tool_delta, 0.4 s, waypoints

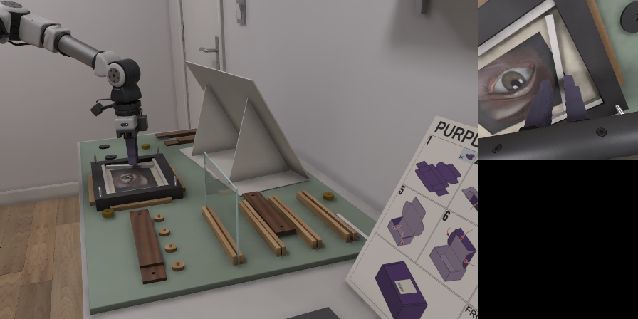R -291 400 1218, 1 100 0, -3 0 100, 16. Base. Camera 456, -1 32 95, 100 4 0

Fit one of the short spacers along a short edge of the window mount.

R504479500500500470500 B500500500
